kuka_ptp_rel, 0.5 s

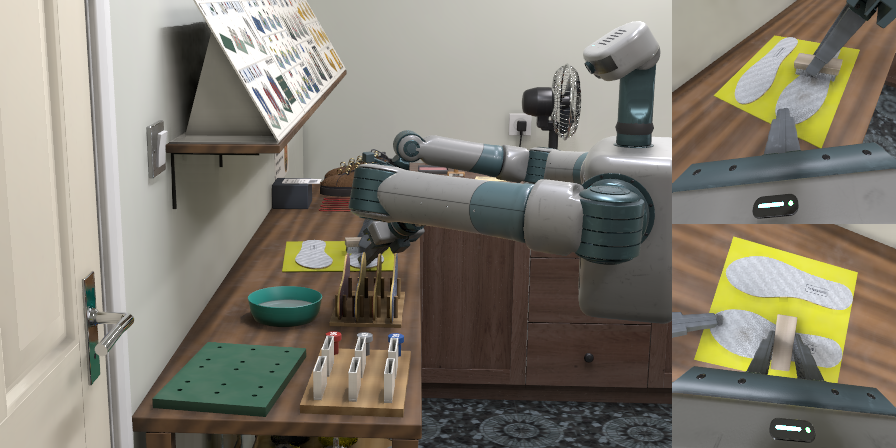R joints 71 62 -62 90 81 -75 -1, 706 -448 847, 39 18 -90, 44 -90 1, 33. L joints 92 -11 -106 84 40 -56 84, 659 -315 835, 64 -45 -63, -57 -82 0, 0. Torso joints 565. Base. Camera -58 1879 1446, 33 -92 -22, -94 -34 -1

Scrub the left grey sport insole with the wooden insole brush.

R: PTP_REL {A1 0.81, A2 -1.14, A3 -2.14, A4 9.39, A5 -2.97, A6 -0.56, A7 10.99}
R: GRIP(0.2)
L: PTP_REL {A1 0.09, A2 -0.03, A3 0.04, A4 -0.01, A5 0.11, A6 -0.04, A7 -0.05}
SET_torso({t1 -0.9})
